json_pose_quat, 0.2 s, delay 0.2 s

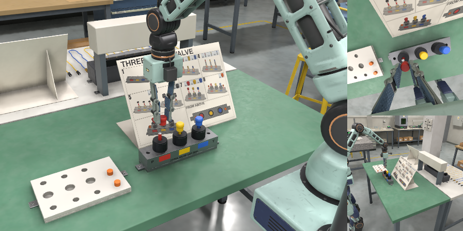R 518 135 173, 0 0 -100, -1 -100 0, 24. Base. Camera -267 583 695, 74 -46 -50, -52 -86 2
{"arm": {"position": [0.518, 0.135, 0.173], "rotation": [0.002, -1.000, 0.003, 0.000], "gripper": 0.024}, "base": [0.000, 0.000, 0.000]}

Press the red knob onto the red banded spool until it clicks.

{"arm": {"position": [0.519, 0.142, 0.167], "rotation": [0.005, -1.000, 0.003, -0.002], "gripper": 0.001}}
